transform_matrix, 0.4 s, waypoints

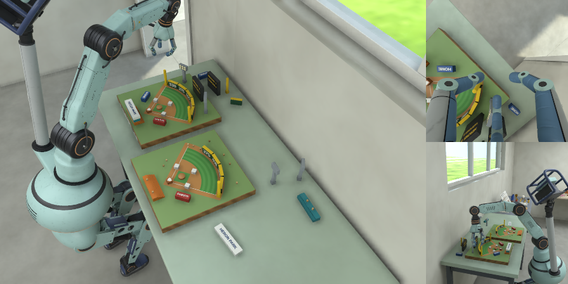R 494 198 171, -12 23 -97, 99 9 -10, 51, tips 0 -34 146, 28 17 146, -29 17 147. Base. Camera -220 -1094 1154, 41 53 -74, 78 -62 -1
matrix: -0.061 0.991 -0.119 0.494 0.969 0.087 0.229 0.198 0.238 -0.102 -0.966 0.171; gripper: 0.051; thumb: 0.000 -0.034 0.146; index: 0.028 0.017 0.146; middle: -0.029 0.017 0.147
base: 0.000 0.000 0.000

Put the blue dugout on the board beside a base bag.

matrix: 0.388 0.920 -0.063 0.535 0.910 -0.371 0.185 0.171 0.147 -0.129 -0.981 0.174; gripper: 0.052; thumb: 0.000 -0.035 0.146; index: 0.029 0.017 0.146; middle: -0.030 0.017 0.146
